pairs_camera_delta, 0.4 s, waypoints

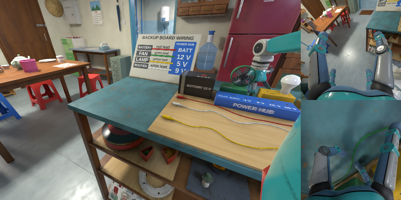R 488 -31 627, 3 87 49, -46 45 -77, 31, tips 0 -22 111, 96 0 109, 0 22 111, -96 0 109. L -466 -59 -226, -15 4 99, 82 -55 15, 126, tips 0 73 123, 73 0 123, 0 -73 123, -73 0 123. Base. Head -44 28. Camera 271, 0 -88 -47

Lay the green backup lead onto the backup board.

R: position x=+1 y=+3 z=+2 rotation rx=+0.1 ry=-0.6 rz=+0.1 grip=+1 thumb thumb_x=+0 thumb_y=+0 thumb_z=+0 index index_x=+1 index_y=+0 index_z=-1 middle middle_x=+0 middle_y=+0 middle_z=+0 ring ring_x=-1 ring_y=+0 ring_z=-1 | L: rotation rx=+0.0 ry=-0.4 rz=-0.2 | base forward=+0 left=+0 turn_left=+0.0 | head pan=+0.2 tilt=+0.0
